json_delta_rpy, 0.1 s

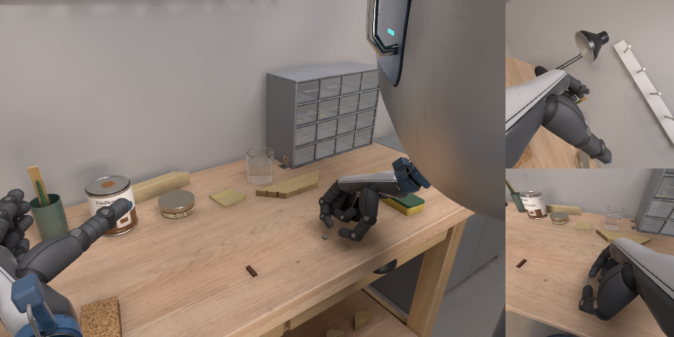R 182 -341 23, 38 36 -85, 69 -73 0, 9, tips 24 45 155, 25 89 157, 9 62 105, -14 57 94, -30 56 85. L 580 -3 258, 11 -98 15, -99 -11 0, 136, tips 21 15 175, 30 -148 177, 6 -149 178, -18 -150 173, -40 -147 146. Camera 217 357 526, 20 -87 -44, -98 -22 -2

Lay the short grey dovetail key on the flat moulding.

{"right": {"position": {"x": 4.9, "y": -0.6, "z": -5.7}, "rotation": {"roll": 0.0, "pitch": 0.0, "yaw": 0.2}}}
